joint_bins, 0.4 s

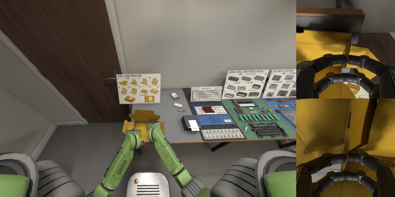R joints -31 -20 24 93 136 74 99, 500 -49 39, 66 -2 -75, -7 99 -9, 0, tips 19 -6 127, 18 8 133, -18 6 130, -18 -4 130. L joints -30 -24 12 116 129 95 92, 417 111 55, 53 12 -84, -7 99 10, 0, tips 18 8 130, 18 -6 131, -18 -5 129, -18 5 129. Torso joints 786. Base. Camera 108 0 811, 66 -1 -75, -1 -100 0

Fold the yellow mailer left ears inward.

128 128 128 128 128 128 128 0 128 128 128 128 128 128 128 128 128 128 128 128 137 144 128 111 133 127 120 0 128 128 128 128 128 128 128 128 128 128 128 128 128 128 128 128
